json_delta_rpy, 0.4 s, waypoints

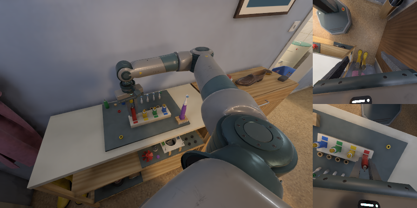R 525 -275 95, 0 0 -100, 24 97 0, 25. L 470 480 257, 0 0 -100, 0 100 0, 128. Base. Head -44 44. Camera 114 -56 599, 51 -50 -70, -70 -72 0

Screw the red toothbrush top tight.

{"right": {"position": {"x": 0.2, "y": -0.3, "z": 0.2}, "rotation": {"roll": 0.3, "pitch": -0.2, "yaw": -58.9}, "grip": 0.00}, "left": {"position": {"x": 0.1, "y": -0.6, "z": 0.2}}, "base": {"forward": 0.0, "left": -0.1, "turn_left": 0.0}}
